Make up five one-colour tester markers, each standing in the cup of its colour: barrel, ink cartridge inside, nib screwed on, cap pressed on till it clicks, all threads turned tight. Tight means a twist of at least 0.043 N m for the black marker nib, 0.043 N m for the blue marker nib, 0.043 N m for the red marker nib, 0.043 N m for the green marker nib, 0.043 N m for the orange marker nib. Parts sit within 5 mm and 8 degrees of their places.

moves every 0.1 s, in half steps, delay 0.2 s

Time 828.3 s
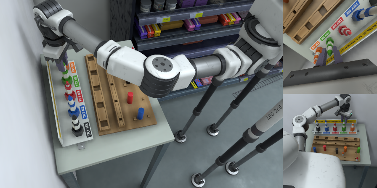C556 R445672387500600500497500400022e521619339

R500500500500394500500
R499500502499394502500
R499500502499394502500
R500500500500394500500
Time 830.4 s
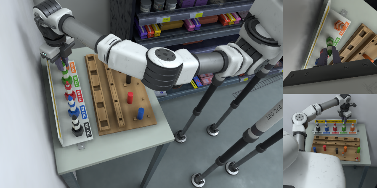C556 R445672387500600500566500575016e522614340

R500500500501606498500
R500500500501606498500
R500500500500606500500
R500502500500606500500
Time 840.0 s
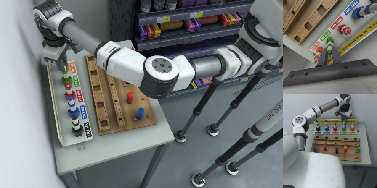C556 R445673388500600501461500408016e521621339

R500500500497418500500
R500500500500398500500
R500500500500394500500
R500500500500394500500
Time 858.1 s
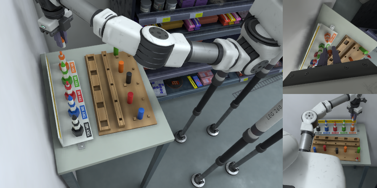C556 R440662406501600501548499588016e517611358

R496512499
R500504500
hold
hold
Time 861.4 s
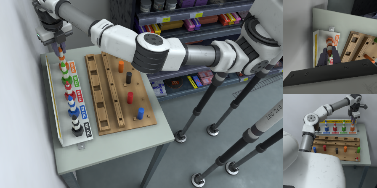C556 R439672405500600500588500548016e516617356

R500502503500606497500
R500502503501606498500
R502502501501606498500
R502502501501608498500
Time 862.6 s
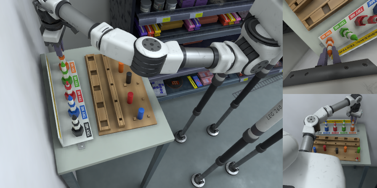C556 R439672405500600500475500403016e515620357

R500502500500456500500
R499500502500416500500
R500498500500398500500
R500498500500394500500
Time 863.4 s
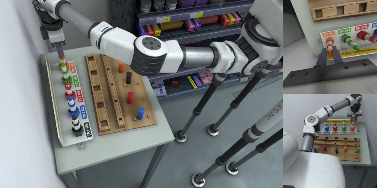C556 R439672405500600500552500415022e515619357

R500500500499396502500
R500500500500396500500
R500500500500394500500
R500500500500394500500
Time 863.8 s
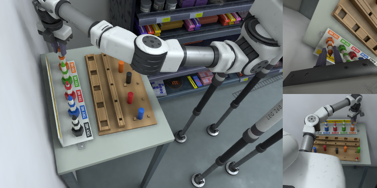C556 R439673405500600500597500475022e515618357

R500500500499394502500
R500500500499394502500
R500500500500394500500
R500500500500402500500
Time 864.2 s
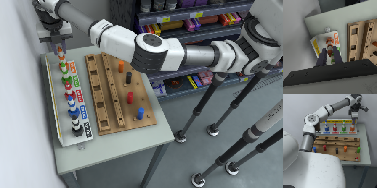C556 R439673405500600500587500549022e515617357

R500500500500438500500
R500500500500476500500
hold
hold
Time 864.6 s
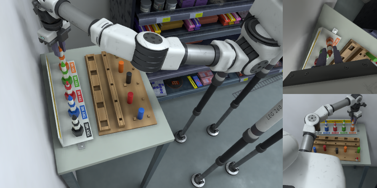C556 R439673405500600500547500588022e515616357

R500500500500504500486
R500500500500512500500
R500500500500546500500
R500500500500584500500
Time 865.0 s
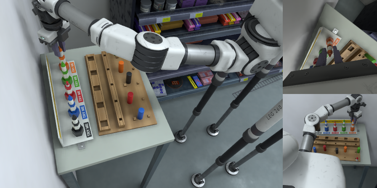C556 R439673405500600500548500588022e515616357

R500500500500602500500
R500500500501606498500
R500500500501606498500
R500500500500606500500
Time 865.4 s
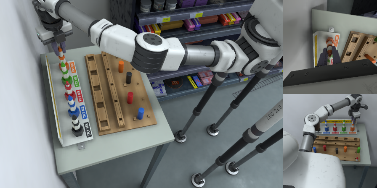C556 R439673405500600500589500546016e515617357

R500500500500606500500
R500500500501604498500
R500500500501604498500
R500500500500606500500
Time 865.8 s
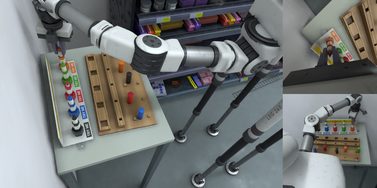C556 R439673405500600500596500471016e515619357

R500502500500606500500
R499502502501606498500
R499500502501606498500
R500500500500606500500
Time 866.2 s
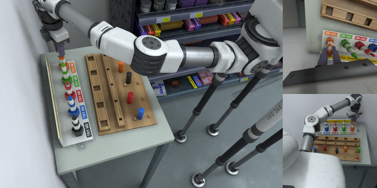C556 R439673405500600500549500413016e515620357

R500502500502606501500
R500500500502598501510
R499500502500560500506
R499500502500512500500
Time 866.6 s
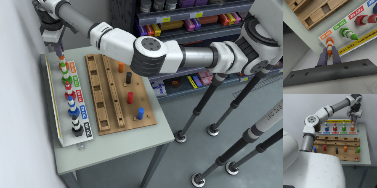C556 R439673405500600500475500403016e515621356

R499500502500458500500
R500500500500416500500
R498500499500398500500
R498500499499394502500
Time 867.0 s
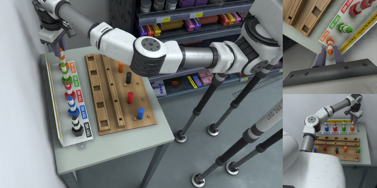C556 R439673406500600500478500402022e515620357

R500500500499394502500
R502500501500394500500
R501500498500394500500
R500500500500394500500
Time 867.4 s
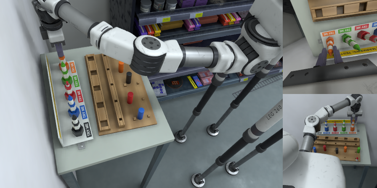C556 R439673406500600500552500415022e515619357

R500500500499394502500
R500500500499396502500
R500500500500396500500
R498500499500394500500
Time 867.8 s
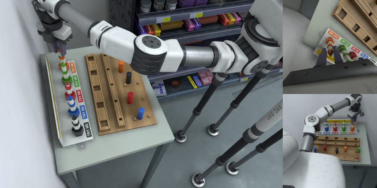C556 R439673406500600500597500475022e515618357

R500500500499394502500
R500500500499394502500
R501500498500394500500
R501500498500402500500
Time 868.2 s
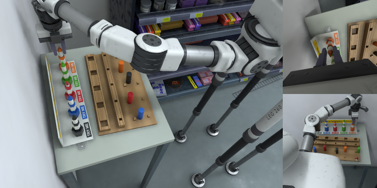C556 R439673406500600500587500549022e515617357

R500500500500438500500
R500500500500476500500
hold
hold
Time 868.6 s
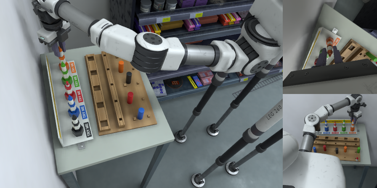C556 R439673405500600500547500588022e515617357

R500500500500504500486
R500500500500512500500
R500500500500546500500
R500500500500584500500
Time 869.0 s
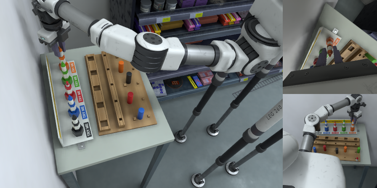C556 R439673405500600500550500587022e515617357

R500500500500602500500
R500500500500604500500
R500500500501606498500
R500500500501606498500
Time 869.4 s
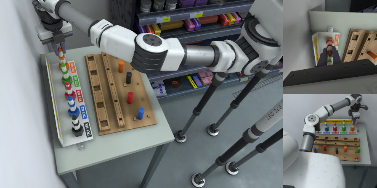C556 R439673405500600500593500537016e515618357

R500502500501606498500
R500502500500606500500
R499502502500606500500
R499502502501604498500
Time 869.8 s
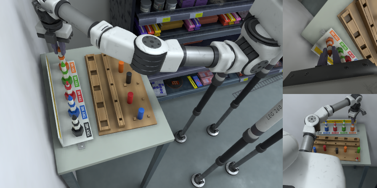C556 R439673405500600500592500462016e515619357

R500502500501604498500
R500502500500606500500
R500502500500606500500
R499502502501606498500
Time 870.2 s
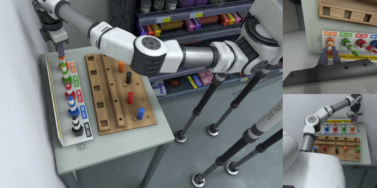C556 R439673405500600500540500409016e515620357

R499502502501606498500
R500502500500598500510
R500502500502560501507
R500502500500512500500
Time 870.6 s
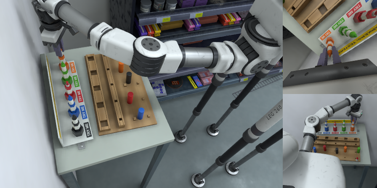C556 R439673405500600500467500406016e515621357

R500500500500458500500
R499498502500418500500
R498498499500398500500
R498500499499394502500
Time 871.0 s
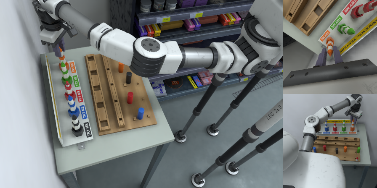C556 R439673406500600500488500401023e515621357

R500500500499394502500
R500500500500394500500
R500500500500394500500
R500500500500394500500
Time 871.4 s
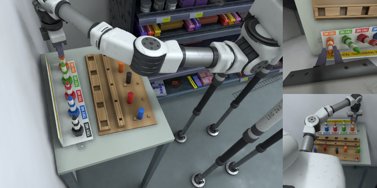C556 R438673405500600500560500420023e515620357

R500500500499394502500
R500500500499394502500
R500500500500394500500
R501500498500394500500
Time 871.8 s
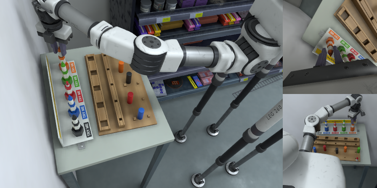C556 R438673405500600500599500485023e515619357

R501500498500396500500
R500500500499396502500
R500500500499394502500
R500500500500400500500
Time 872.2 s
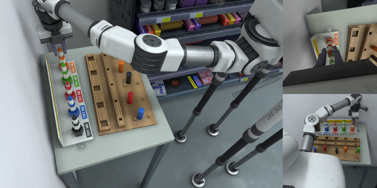C556 R439673405500600500582500557023e515618357

R500500500500436500500
hold
hold
hold
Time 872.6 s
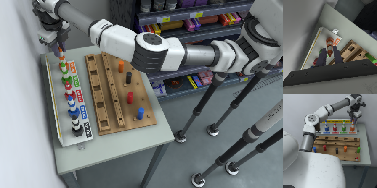C556 R439673405500600500546500589023e515617357

R500500500500504500486
R500500500500512500500
R500500500500546500500
R500500500500582500500
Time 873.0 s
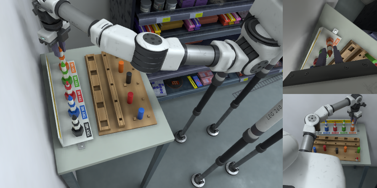C556 R439673405500600500550500587023e515617357

R500500500501602498500
R498500499501606498500
R498500499500606500500
R500500500500606500500
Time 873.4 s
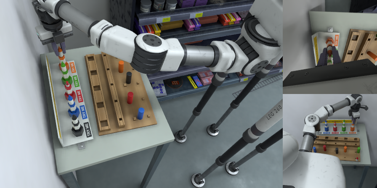C556 R438673405500600500593500537016e515618357

R500500500500606500500
R498500499500606500500
R498502499500606500500
R498502499500604500500
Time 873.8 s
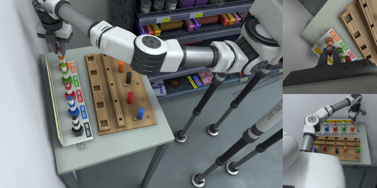C556 R439673405500600500592500462016e515619357

R500500500500604500500
R500500500500606500500
R500502500500606500500
R500502500501606498500
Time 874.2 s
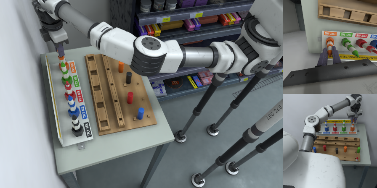C556 R439673405500600500540500409016e515620357

R499500502501606498500
R499500502500598500510
R500502500500560500506
R500502500500512500500
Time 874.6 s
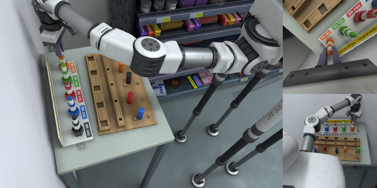C556 R439673405500600500467500406016e515621357

R500500500500458500500
R500500500499418502500
R500500500499398502500
R500500500500394500500
